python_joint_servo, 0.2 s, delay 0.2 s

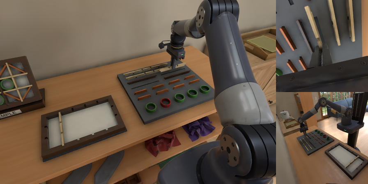R joints 20 68 44 0 68 -109, 653 -211 70, 0 -1 -100, 100 -1 0, 6. Torso joints 524. Base. Camera 6 302 605, 67 -30 -68, -41 -91 0
arm.servo_j([0.341, 1.180, 0.766, -0.004, 1.190, -1.904])
arm.gripper.move(0.006)
torso.move(0.524)
base.move(0.000, 0.000, 0.000)

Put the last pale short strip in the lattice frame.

arm.servo_j([0.215, 1.017, 1.051, 0.002, 1.069, -1.562])
arm.gripper.move(0.000)
